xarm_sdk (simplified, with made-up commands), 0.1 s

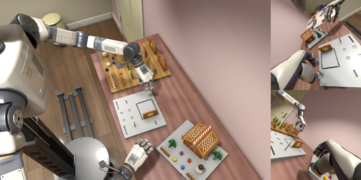R 490 -228 111, 46 49 -74, 52 53 67, 30, tips 15 24 124, 21 69 126, 4 69 125, -12 70 122, -27 72 109. L 563 106 125, 1 -3 -100, -50 87 -2, 22, tips 16 -28 124, 24 -65 125, 6 -65 125, -10 -40 66, -22 -39 59. Base. Camera 463 -589 1070, 4 59 -81, 98 -16 -7
right.set_servo_cartesian([489.6, -227.9, 111.2, 137.8, -0.6, 135.8])
right.set_gripper_position(266)
right.move_thumb(15.0, 24.1, 124.1)
right.move_index(21.0, 69.4, 125.5)
right.move_middle(4.1, 68.9, 125.4)
right.move_ring(-12.4, 69.7, 121.7)
right.move_little(-27.5, 72.0, 109.2)
left.set_servo_cartesian([563.3, 105.7, 125.5, -178.6, -0.5, -150.0])
left.set_gripper_position(194)
left.move_thumb(15.5, -28.1, 124.3)
left.move_index(23.9, -65.1, 125.2)
left.move_middle(5.8, -64.9, 125.3)
left.move_ring(-9.7, -40.0, 66.4)
left.move_little(-21.6, -38.8, 59.4)
base.move(0.0, 0.0, 0.0)

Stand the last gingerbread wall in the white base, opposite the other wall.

right.set_servo_cartesian([489.3, -227.4, 111.5, 137.9, -0.6, 135.8])
right.set_gripper_position(267)
right.move_thumb(15.1, 23.6, 124.5)
right.move_index(21.0, 68.8, 125.7)
right.move_ring(-12.5, 70.2, 121.8)
right.move_little(-27.4, 72.2, 109.2)
left.set_servo_cartesian([563.1, 146.2, 125.2, -178.6, -0.4, -139.9])
left.set_gripper_position(197)
left.move_thumb(15.5, -28.2, 124.0)
left.move_index(23.3, -64.9, 125.2)
left.move_middle(5.7, -65.1, 125.2)
left.move_ring(-9.9, -40.2, 66.3)
left.move_little(-21.5, -38.8, 59.3)
base.move(0.1, -0.1, 0.0)
